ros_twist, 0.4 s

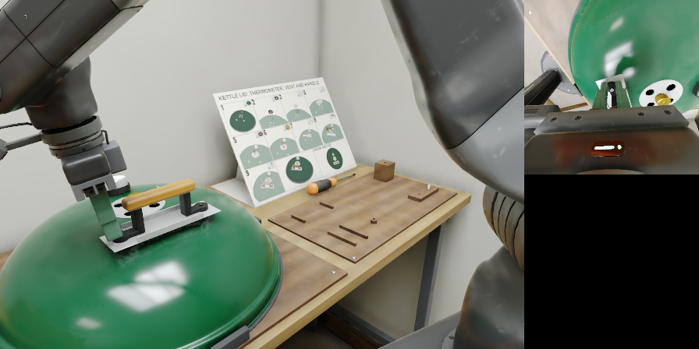R 435 349 156, 1 -16 -99, 100 5 0, 14. Camera -78 359 410, 84 -40 -36, -44 -90 -2

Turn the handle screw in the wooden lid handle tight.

twist: {linear: {x: -0.015, y: -0.010, z: -0.001}, angular: {x: 0.00, y: 0.00, z: 1.96}}
gripper: {position: 0.014}
